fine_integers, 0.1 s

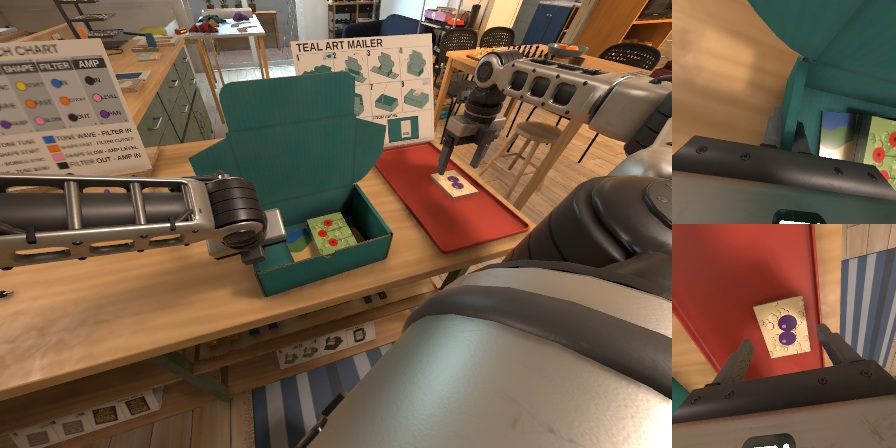R 294 -637 57, 0 0 -100, -41 -91 0, 89. L 430 -141 25, 45 -17 -88, -36 -93 -1, 9. Base. Head -42 46. Camera 100 -54 400, 52 -46 -72, -67 -74 0
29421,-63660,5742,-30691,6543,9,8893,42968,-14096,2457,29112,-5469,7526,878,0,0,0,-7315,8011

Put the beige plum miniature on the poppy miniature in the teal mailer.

29303,-63566,5150,-30700,6544,-6,8893,42952,-14095,2505,29085,-5441,7529,0,4,-2,1,-7312,8011
